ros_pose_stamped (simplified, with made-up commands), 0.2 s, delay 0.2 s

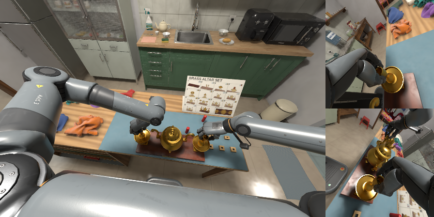R 379 -197 206, 0 0 -100, 17 99 0, 25, tips 16 25 123, 25 67 124, 6 66 125, -14 43 56. L 386 168 206, 0 1 -100, 43 -91 -1, 24, tips 16 -26 124, 25 -67 125, 6 -66 125, -14 -43 56. Base. Camera 124 8 772, 60 7 -80, 11 -99 0
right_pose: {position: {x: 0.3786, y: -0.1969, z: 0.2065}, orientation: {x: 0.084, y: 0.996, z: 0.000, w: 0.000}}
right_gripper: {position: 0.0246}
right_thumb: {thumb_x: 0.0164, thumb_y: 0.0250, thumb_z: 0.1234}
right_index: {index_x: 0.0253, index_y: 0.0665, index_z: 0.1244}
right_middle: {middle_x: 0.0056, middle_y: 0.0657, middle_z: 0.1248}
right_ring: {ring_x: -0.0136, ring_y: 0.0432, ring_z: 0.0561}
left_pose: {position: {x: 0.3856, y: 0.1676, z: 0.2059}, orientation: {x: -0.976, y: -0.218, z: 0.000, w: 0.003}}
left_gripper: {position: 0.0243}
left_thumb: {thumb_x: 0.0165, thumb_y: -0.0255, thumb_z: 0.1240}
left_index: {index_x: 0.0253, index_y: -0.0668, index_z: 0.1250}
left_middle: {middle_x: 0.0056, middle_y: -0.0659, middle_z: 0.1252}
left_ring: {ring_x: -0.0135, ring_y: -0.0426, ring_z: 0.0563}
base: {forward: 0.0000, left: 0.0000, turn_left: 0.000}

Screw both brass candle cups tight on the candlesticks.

right_pose: {position: {x: 0.3791, y: -0.1967, z: 0.2061}, orientation: {x: -0.193, y: 0.981, z: -0.002, w: 0.003}}
right_gripper: {position: 0.0311}
right_thumb: {thumb_x: 0.0162, thumb_y: 0.0216, thumb_z: 0.1235}
right_index: {index_x: 0.0254, index_y: 0.0710, index_z: 0.1244}
right_middle: {middle_x: 0.0056, middle_y: 0.0694, middle_z: 0.1251}
right_ring: {ring_x: -0.0134, ring_y: 0.0433, ring_z: 0.0561}
left_pose: {position: {x: 0.3844, y: 0.1688, z: 0.2060}, orientation: {x: -0.873, y: -0.488, z: 0.004, w: 0.004}}
left_gripper: {position: 0.0305}
left_thumb: {thumb_x: 0.0174, thumb_y: -0.0233, thumb_z: 0.1242}
left_index: {index_x: 0.0253, index_y: -0.0698, index_z: 0.1249}
left_middle: {middle_x: 0.0056, middle_y: -0.0692, middle_z: 0.1252}
left_ring: {ring_x: -0.0134, ring_y: -0.0422, ring_z: 0.0562}
